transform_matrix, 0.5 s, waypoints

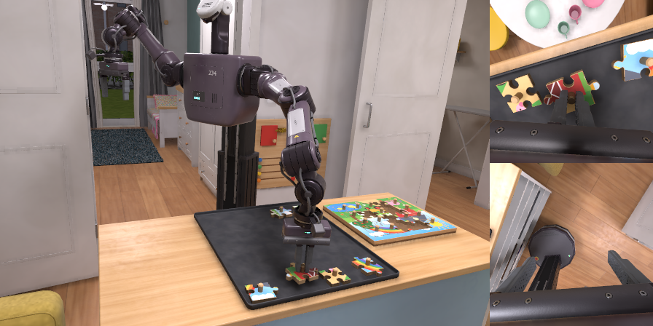R 368 -247 384, 0 0 -100, 0 -100 0, 110. L 497 612 48, 0 0 -100, 55 -83 0, 11. Base. Camera 1260 910 547, -81 -51 -28, -55 84 5
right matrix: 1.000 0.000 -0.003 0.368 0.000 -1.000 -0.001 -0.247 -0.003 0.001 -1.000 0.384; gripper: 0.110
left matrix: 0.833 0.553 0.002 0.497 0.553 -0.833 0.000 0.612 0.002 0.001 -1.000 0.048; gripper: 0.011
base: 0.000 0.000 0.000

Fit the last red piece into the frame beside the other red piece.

right matrix: 1.000 -0.001 -0.002 0.367 -0.001 -1.000 0.000 -0.247 -0.002 0.000 -1.000 0.385
left matrix: 0.842 0.540 0.002 0.395 0.540 -0.842 0.002 0.629 0.002 -0.001 -1.000 0.086; gripper: 0.000
